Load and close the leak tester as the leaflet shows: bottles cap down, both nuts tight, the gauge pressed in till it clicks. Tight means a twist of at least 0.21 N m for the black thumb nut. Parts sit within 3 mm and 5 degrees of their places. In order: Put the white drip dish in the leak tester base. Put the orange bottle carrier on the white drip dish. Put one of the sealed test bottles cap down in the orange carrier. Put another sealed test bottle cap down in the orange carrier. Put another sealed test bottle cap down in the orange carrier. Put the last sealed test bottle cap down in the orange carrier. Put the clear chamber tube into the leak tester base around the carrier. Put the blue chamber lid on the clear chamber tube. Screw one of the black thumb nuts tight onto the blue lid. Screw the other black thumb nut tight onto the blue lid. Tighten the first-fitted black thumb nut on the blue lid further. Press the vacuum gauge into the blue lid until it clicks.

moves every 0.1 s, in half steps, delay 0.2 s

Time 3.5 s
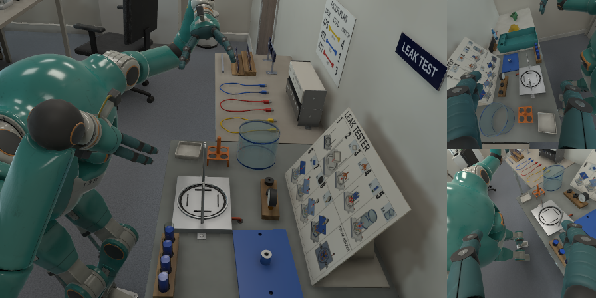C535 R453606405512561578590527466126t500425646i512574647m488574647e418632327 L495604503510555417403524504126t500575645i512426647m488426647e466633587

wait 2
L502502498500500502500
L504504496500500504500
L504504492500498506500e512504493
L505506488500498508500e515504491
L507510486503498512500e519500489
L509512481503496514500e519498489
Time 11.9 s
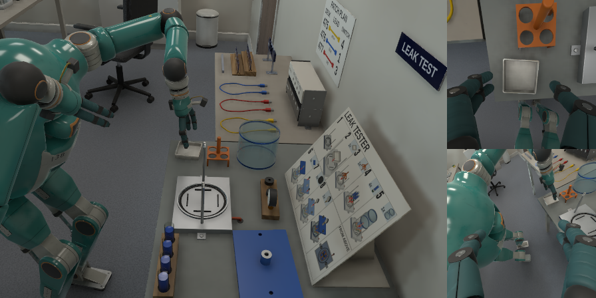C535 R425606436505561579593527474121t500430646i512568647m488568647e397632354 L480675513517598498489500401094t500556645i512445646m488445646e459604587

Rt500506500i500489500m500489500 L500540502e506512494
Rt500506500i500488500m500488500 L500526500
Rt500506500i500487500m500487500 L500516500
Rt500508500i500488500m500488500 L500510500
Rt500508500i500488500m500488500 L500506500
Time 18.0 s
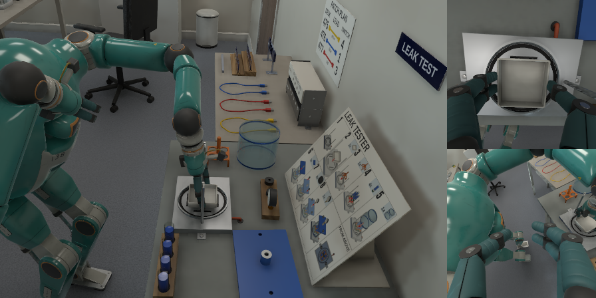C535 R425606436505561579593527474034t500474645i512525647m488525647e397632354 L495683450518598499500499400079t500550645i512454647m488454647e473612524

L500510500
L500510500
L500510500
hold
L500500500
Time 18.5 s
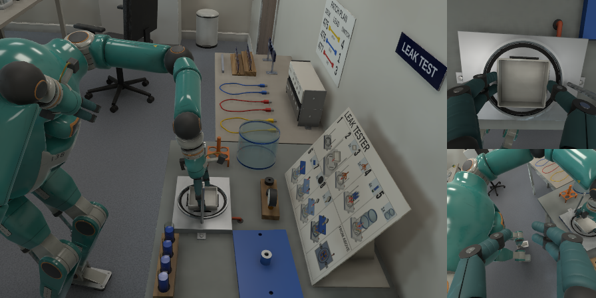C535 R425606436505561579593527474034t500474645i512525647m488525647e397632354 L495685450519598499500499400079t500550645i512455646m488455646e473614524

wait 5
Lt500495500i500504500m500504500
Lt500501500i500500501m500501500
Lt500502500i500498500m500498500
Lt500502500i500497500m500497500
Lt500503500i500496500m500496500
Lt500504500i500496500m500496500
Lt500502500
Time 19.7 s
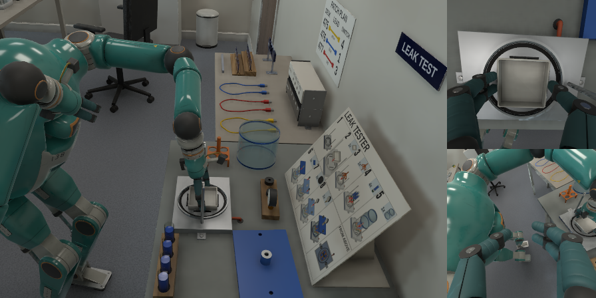C535 R425606436505561579593527474034t500474645i512525647m488525647e397632354 L495685450518598499500499400083t500553645i512452647m488452646e473614523

Li500498500m500497500
Lt500499500
Lt500499500m500499500
L500486500t500499500
L500464500t500499500
L500436500
L500414502498500498500
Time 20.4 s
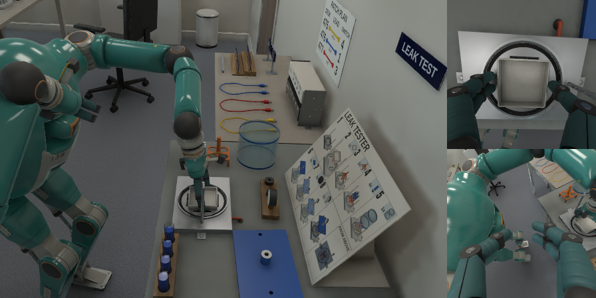C535 R425606436505561579593527474034t500474645i512525647m488525647e397632354 L495684450518598499500499400089t500554645i512449647m488448647e473613524

L498400506496500496500
L499398510496500496500
L501400514494500494500
L503402524492500492500
L504420536491500491500
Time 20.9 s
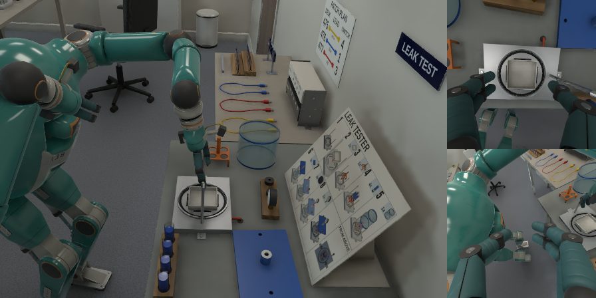C535 R425606436505561579593527474034t500474645i512525647m488525647e397632354 L495661451521598496500496400088t500554645i512449647m488448647e473602528

L507450546491500489500
L509482556493500488500
L514510571493500488500
L517524583e493508587
L518530593502500500500e489510583
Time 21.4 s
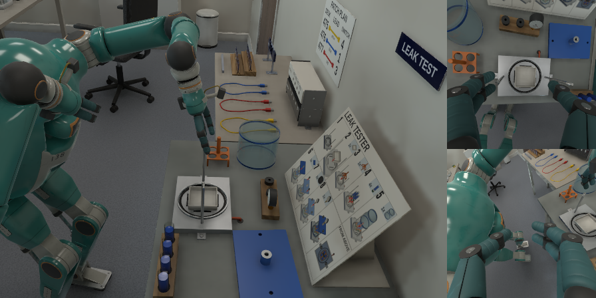C535 R425606436505561579593527474034t500474645i512525647m488525647e397632354 L497644462530595488499488401088t500554645i512449647m488448647e472593543

L518530595509500509500e486508571
L520532597515500519500
L522534595516500525500
L522540595514500527500
L519544579511500523500
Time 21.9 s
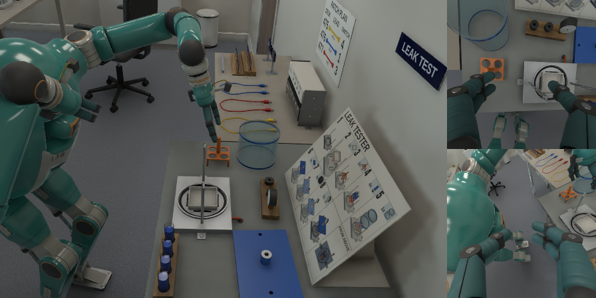C535 R425606436505561579593527474034t500474645i512525647m488525647e397632354 L502651487527596492499492400088t500554645i512449647m488448647e469596564

L513552553507500514500
L508548530502500508500
L503530512
L500514502
L500508500
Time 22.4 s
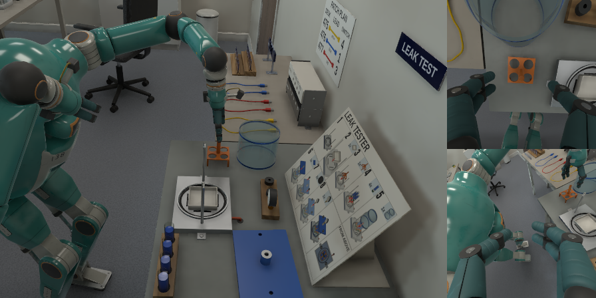C535 R425606436505561579593527474034t500474645i512525647m488525647e397632354 L506664505509600500500500400088t500554645i512449647m488448647e467602572

hold
hold
hold
hold
L500520500t500498500m500501500
L500542500
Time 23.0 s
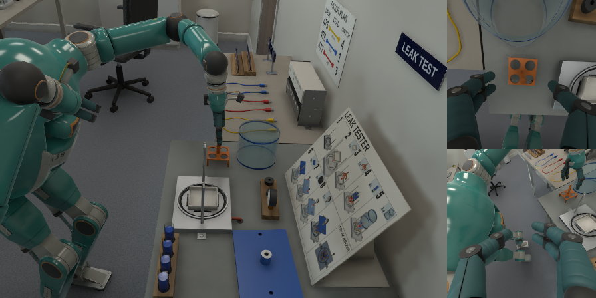C535 R425606436505561579593527474034t500474645i512525647m488525647e397632354 L506666505509600500500500400088t500554645i512449647m488448647e467603572

L500562500502502500500t500499500
L500570500e506524494
L500560500
L502544500
L500530500
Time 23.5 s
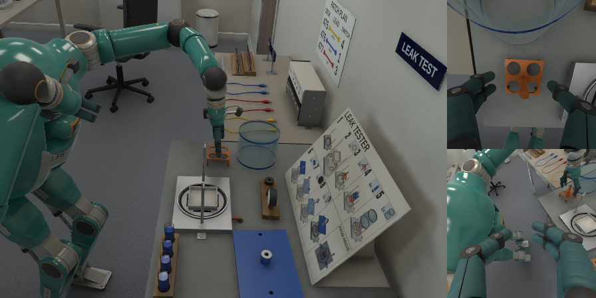C535 R425606436505561579593527474034t500474645i512525647m488525647e396632354 L506680505509600501499501400087t500552645i512449647m488449647e468608572

L500516500
L500510500
L500506500
hold
hold
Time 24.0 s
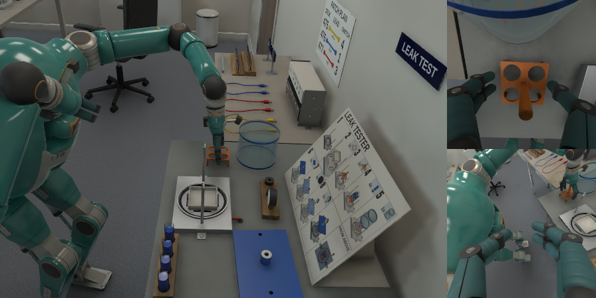C535 R425606436505561579593527474034t500474645i512525647m488525647e396632354 L506686505509600501499501400087t500552645i512449647m488449647e469611571

hold
Lt500496500i500504500m500505500
hold
Lt500496500i500504500m500505500
Lt500497500i500504500m500505500
Li500504500m500505500
Lt500498500i500505500m500505500
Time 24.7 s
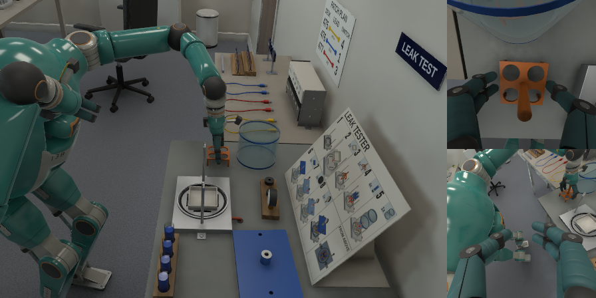C535 R425606436505561579593527474034t500474645i512525647m488525647e396632354 L506686505509600501499501400078t500548645i512452647m488454646e469611571

Lt500497500i500505500m500505500
Lt500501500i500505500m500501500
Li500505500m500499500
Lt500497500i500501500m500502500
Lt500492500i500502500m500505500
Lt500491500i500503500m500506500
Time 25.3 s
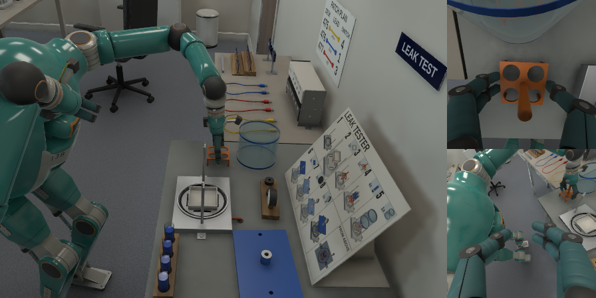C535 R425606436505561579593527474034t500474645i512525647m488525647e396632354 L506686505509600501499501400073t500548645i512458647m488458647e469611571

L500486500t500492500i500505500m500506500
L500460498
L498426494i500506499m500506499
L495398490
L495382480
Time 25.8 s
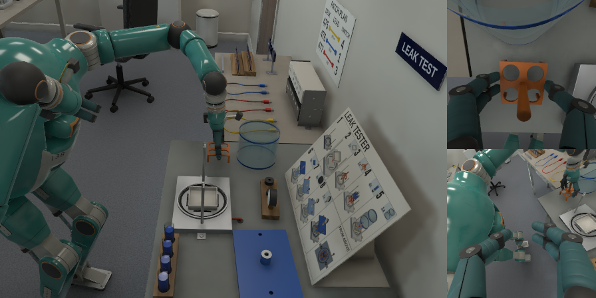C535 R425606436505561579593527474034t500474645i512525647m488525647e396632354 L506680505509600500499501400070t500546646i512459647m488459647e469610571

L492380466e500446472
L489386447e505446452
L486396427500498502500e508450433
L482416407e511462415
L479438391
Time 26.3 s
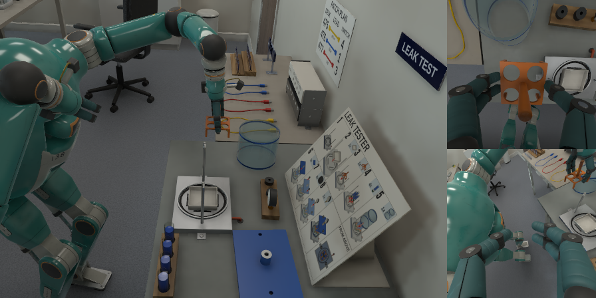C535 R425606436505561579593527474034t500474645i512525647m488525647e397632354 L505651497509600500499501400069t500546646i512459646m488459646e469596566

L477470383
L477498383500498498500
L479530393
L485562411
L490592432
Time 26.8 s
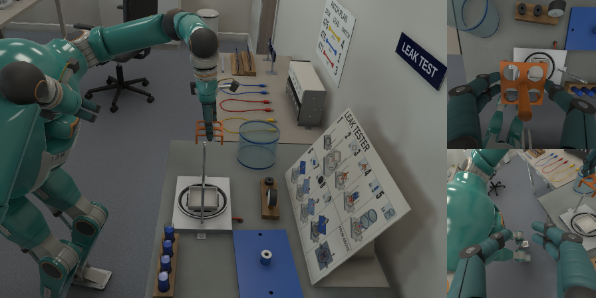C535 R425606436505561579593527474034t500474645i512525647m488525647e397632354 L498639465509600501501501400069t500546646i512459646m488459646e471590538

L493612454500498500500
L496612472
L499600486
L500574494
L500542498
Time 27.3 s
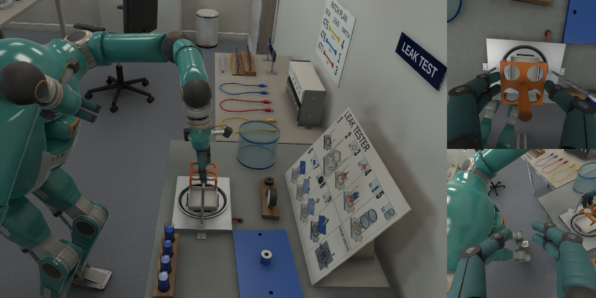C535 R425606436505561579593527474034t500474645i512525647m488525647e397632354 L495665451509600502502502400069t500546646i512459646m488459646e472603523

L500520500
L500510502
hold
L500500500
hold
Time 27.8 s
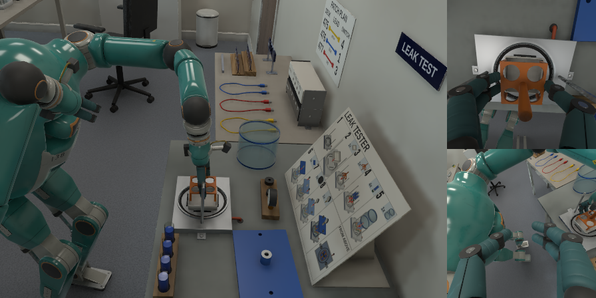C535 R425606436505561579593527474034t500474645i512525647m488525647e397632354 L495675451509600501502501400069t500546646i512459646m488459646e473609522

hold
L500502500498502500500
L502504498
L502508498498502498500
L502510498498502498500e500498502
L502512500
L500510500
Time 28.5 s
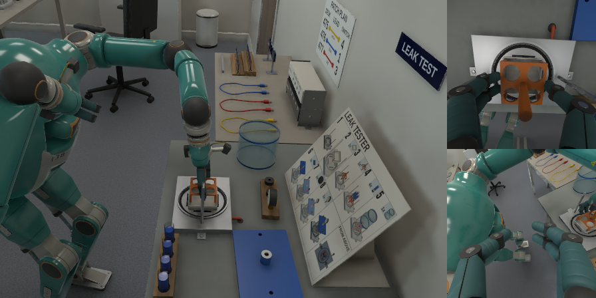C535 R425606436505561579593527474034t500474645i512525647m488525647e397632354 L495676450510600500500500400069t500546646i512459646m488459646e473609523

L500512500
L500510500
L500510500
L500510500
L500510500
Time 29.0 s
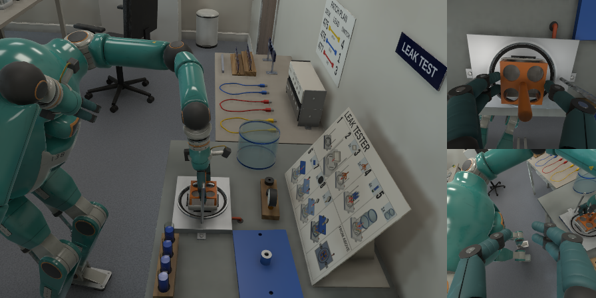C535 R425606436505561579593527474034t500474645i512525647m488525647e397632354 L496678450510600499500499400069t500546646i512459646m488459646e473610523

L500510500
L500508500
hold
hold
hold
Lt500496500i500502500m500502500
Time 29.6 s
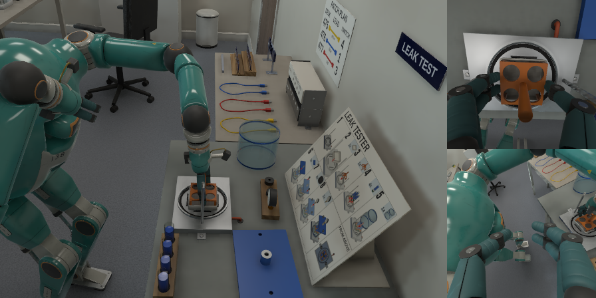C535 R425606436505561579593527474034t500474645i512525647m488525647e397632354 L496681450510600499500499400070t500546646i512459646m488459646e473611523

Lt500501500i500501500m500500501
Lt500502500i500499500m500499500
Lt500503500i500497500m500497500
Lt500503500i500496500m500496500
Lt500504500i500493500m500493500
Lt500501500i500495500
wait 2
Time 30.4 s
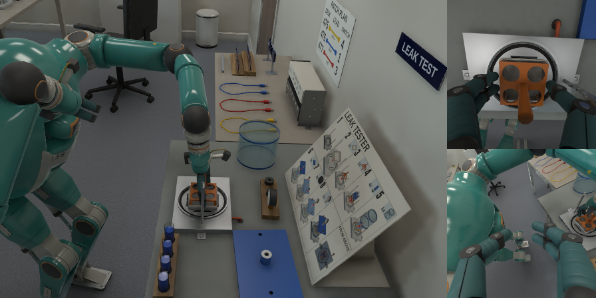C535 R425606436505561579593527474034t500474645i512525647m488525647e397632354 L496681450510600499500499400080t500551646i512454646m488454647e473612523

hold
L500486500
L500460500
L500430500500500498500
L500410502500502496500
L502394506498502494500
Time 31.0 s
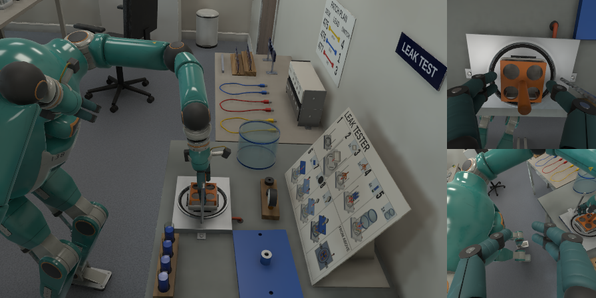C535 R425606436505561579593527474034t500474645i512525647m488525647e397632354 L496679450510600499500499400081t500550646i512452646m488451646e473610523

L505392512496502492500
L511396521495502488500
L518404531495502484500
L526428540493504482500
L535464552493504482500
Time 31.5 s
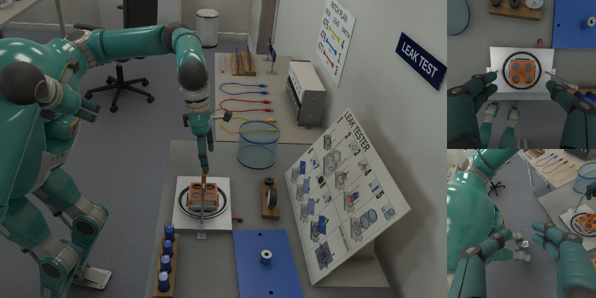C535 R425606436505561579593527474034t500474645i512525647m488525647e397632354 L498650453517598496498496400081t500550646i512452646m488451646e471595528

L544494563495504480500
L553514575497504476500e499504582
L559524583501504476500e495510584
L561528586503506482500e493512577
L561530586505506490500
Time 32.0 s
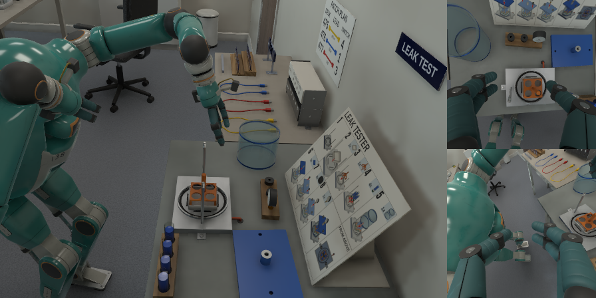C535 R425606436505561579593527474034t500474645i512525647m488525647e396632354 L509641468535593490493492401081t500550646i512452646m488451646e471591547

L563526586508506496500
L563528586508504502500
L563526586508504504500
L559526581506504504500
L550522571504504504500
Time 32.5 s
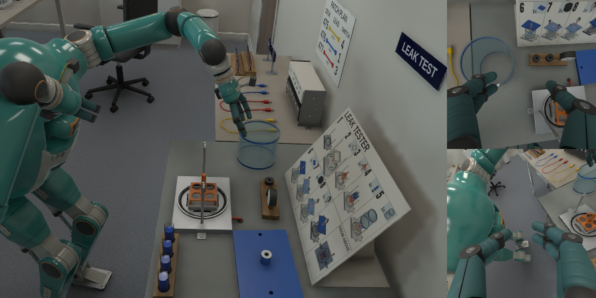C535 R425606436505561579593527474034t500474645i512525647m488525647e396632354 L526649491542590492487497401081t500550646i512452646m488451646e469596564

L539516554
L524510533
L511506515
hold
L500500500
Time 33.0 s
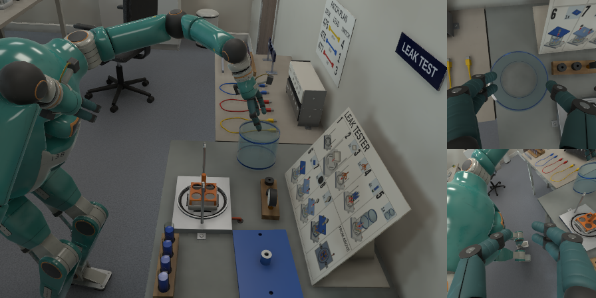C535 R425606436505561579593527474034t500474645i512525647m488525647e396632354 L538654508540592494484500401081t500550646i512452646m488451646e468600570

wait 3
R504502502498502502500
R514506501496508506500
R522512503495512510500
R530518504493516514500e508490502
R538522504491522517500e510484503
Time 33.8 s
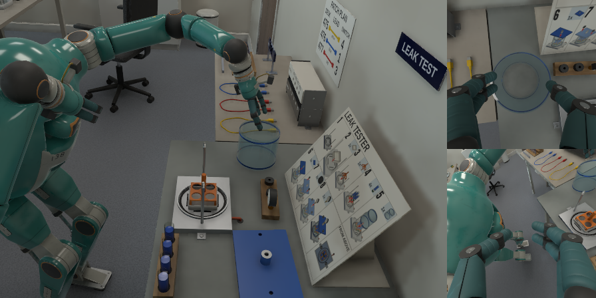C535 R426607436506562578591528471034t500474645i512525647m488525647e397631354 L539654509540591494485500401081t500550646i512452646m488451646e468600570

R546528501489528521500e508482502
R552534499485534523500
R558542496483538523500
R564546490483542523500
R565552482481548523500e504472500
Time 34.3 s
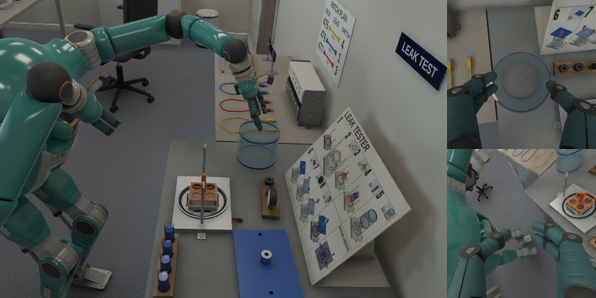C535 R438614436510571570576540448034t500474645i512525647m488525647e399626354 L539654509540591494485500401081t500550646i512452646m488451646e468600570

R565558474479552523500e500464498
R564560464477554521500e502466500
R563562454477556519500e500464500
R561562444477558515500e496466498
R556562432477560511500e496466500
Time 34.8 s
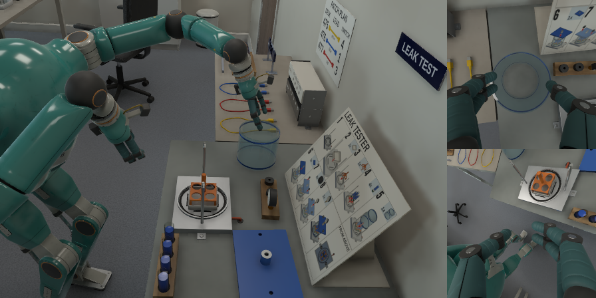C535 R456629430519586548534540415034t500474645i512525647m488525647e401618355 L539654509540591494485500401081t500550646i512452646m488451646e468600570

R548558425474560508500e496470500
R541554419476558505500e496474500 L500500500
R535548416476556501500e494476498
R527544412478552499500e492476498 Le498494500
R521536413478548497500e490478501
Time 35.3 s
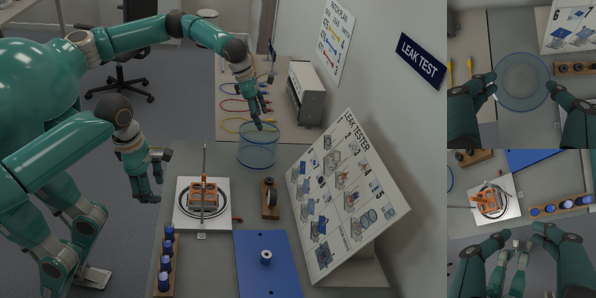C535 R471646410527595515478521405034t500474645i512525647m488525647e400610355 L539654509540591494485500401081t500550646i512452646m488451646e468600570

R515528417480544497500e492478500 Le498492500
R509524423482538495500e494484500
R506520432484532495500e494486500
R504514442486528495500e494484500
R501510452488522495500e496490500
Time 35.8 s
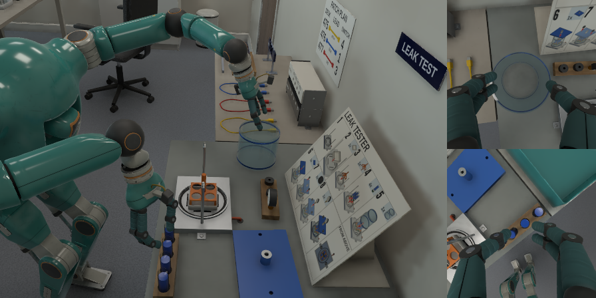C535 R476656386528595483438504421034t500474645i512525647m488525647e398604355 L539654509540591494485500401081t500550646i512452646m488451646e467599570

R500506464492516496500e494494498
R499504478496510498500
R500502492
R500500498
hold
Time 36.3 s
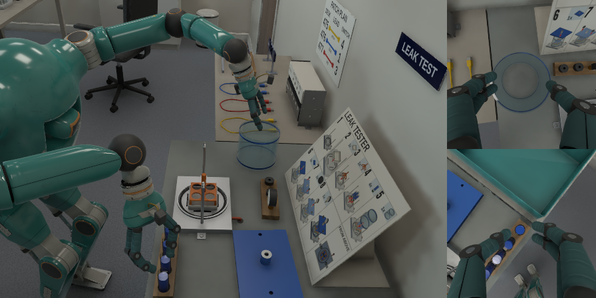C535 R476658374526592470425500434034t500474645i512525647m488525647e396602355 L539654509540591494485500401081t500550646i512452646m488451646e467599570

hold
R502502502
R506518506
R510536507498500498500
R506542506
R502538502
R500528500
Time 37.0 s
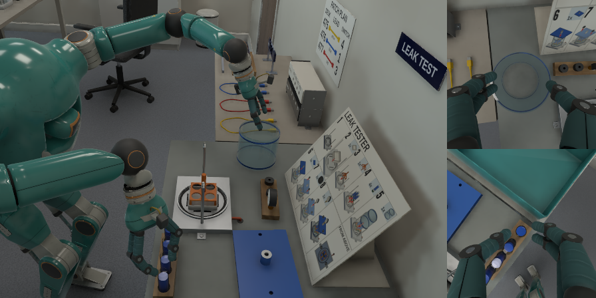C535 R478662375527591469424500434034t500474645i512525647m488525647e398604355 L539654509540591494485500401081t500550646i512452646m488451646e467599570

R500520500
R500512500
R500508500
hold
hold
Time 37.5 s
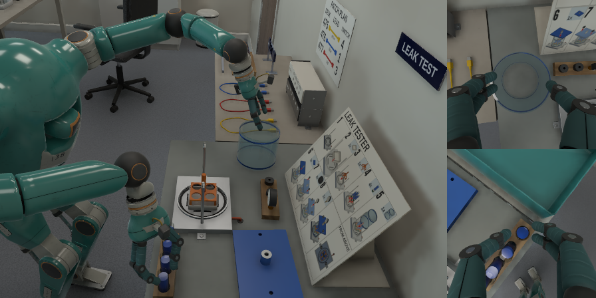C535 R478669375527591469424500434034t500474645i512525647m488525647e399606355 L539654509540591494485500401081t500550646i512452646m488451646e467599570

hold
Rt500504500i500495500m500495500
hold
Rt500504500i500495500m500495500
Rt500504500i500495500m500495500
Rt500504500i500495500m500495500
Rt500504500i500495500m500495500
